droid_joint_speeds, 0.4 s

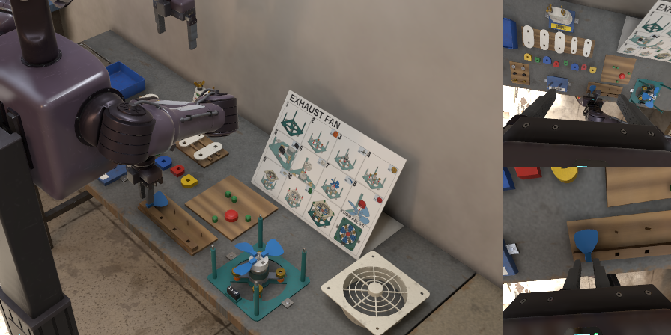R joints 68 -2 -113 84 -66 -18 3, 313 70 60, -3 0 -100, -10 -99 0, 21. L joints 136 20 -124 91 -75 42 153, 510 117 467, 0 0 -100, 0 -100 0, 110. Torso joints 924. Base. Camera -576 -1173 1452, 55 52 -65, 68 -73 -1

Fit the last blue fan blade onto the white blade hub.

[0.00, 0.02, 0.00, 0.02, 0.00, 0.00, 0.00, 0.81, 0.00, 0.00, 0.00, 0.00, 0.00, 0.00, 0.00, 0.00, 0.000, 0.000, 0.000, 0.000]
